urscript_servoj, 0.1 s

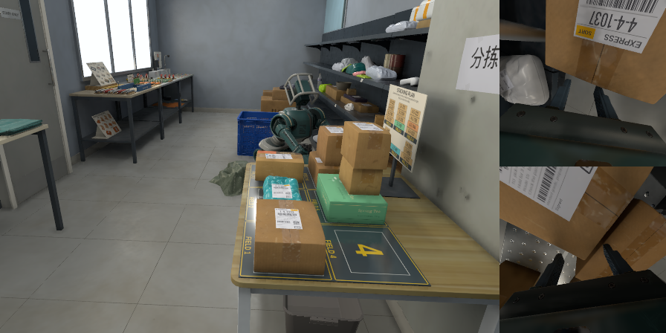R joints 67 24 -111 50 91 -55 -57, 535 -241 290, -1 -3 -100, 100 -5 -1, 74. L joints 66 -7 -123 63 61 -69 42, 435 2 283, 25 28 -93, -69 -62 -38, 44. Torso joints 18. Base. Camera 1509 -2042 1307, -66 68 -34, 71 70 3
servoj([1.1730, 0.4167, -1.9300, 0.8757, 1.5810, -0.9619, -0.9908]) # right
rq_move(83) # right
servoj([1.1472, -0.1196, -2.1526, 1.0938, 1.0608, -1.2014, 0.7361]) # left
rq_move(153) # left
set_torso([0.018])
set_base([0.000, 0.000, 0.0000])

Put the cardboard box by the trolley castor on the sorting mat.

servoj([1.1682, 0.3951, -1.9355, 0.8839, 1.5644, -0.9559, -0.9524]) # right
servoj([1.1200, -0.1488, -2.1324, 1.0248, 1.0541, -1.1990, 0.7003]) # left
set_base([0.000, 0.000, -0.0002])
